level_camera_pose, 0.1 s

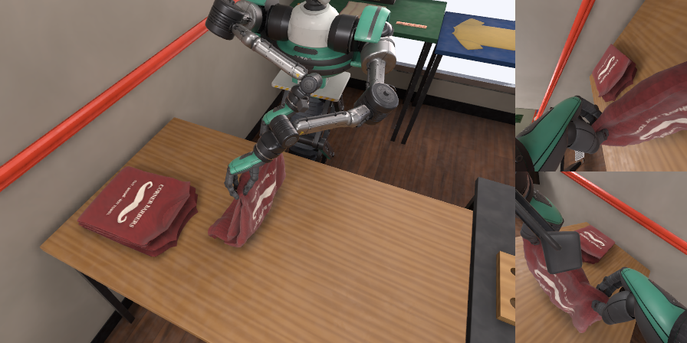R 34 700 752, 1 97 -23, -99 4 15, 4, tips 20 41 123, 25 60 126, 5 59 126, -13 53 122, -28 54 109. L -60 702 564, -6 93 -36, 97 -3 -25, 2, tips 17 -42 122, 24 -60 125, 3 -60 125, -13 -56 123, -27 -56 109. Base. Camera 1746, -2 74 67, 100 3 0
R508675438501597477401504515004t500500500i500500500m500500500r500500500l500500500 L485675391494593464597497475002t500500500i500500500m500500500r500500500l500500500 B500500500

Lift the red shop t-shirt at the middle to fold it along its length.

R509676438501597477401504515000t500532483i495478490m500490495r500499500 L486677390494593464597497475000t503472485i496519492m501510496r500502499
